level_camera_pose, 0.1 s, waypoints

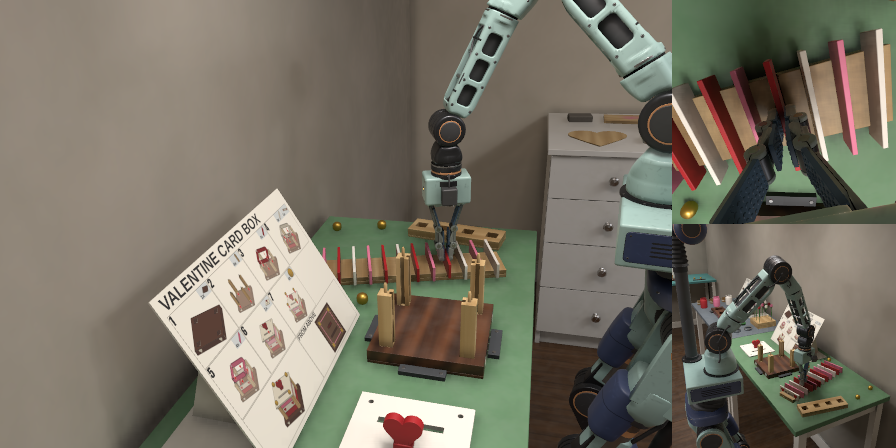R 207 596 1180, 0 100 0, 100 0 -1, 5. Base. Camera 1464, -2 40 92, 100 6 0
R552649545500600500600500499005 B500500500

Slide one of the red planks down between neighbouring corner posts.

R551641544500600500600500500000 B499500500
